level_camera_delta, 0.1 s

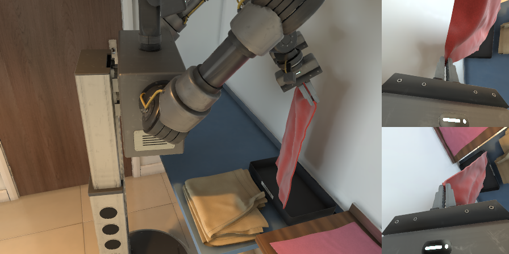R 367 418 789, 62 78 -8, -78 63 8, 4. L 390 418 988, 62 78 -8, -78 62 8, 6. Base. Camera 924, 3 56 83, 100 -5 0

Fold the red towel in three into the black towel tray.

R508504504500489503496 L488505505500489503501 B500500500
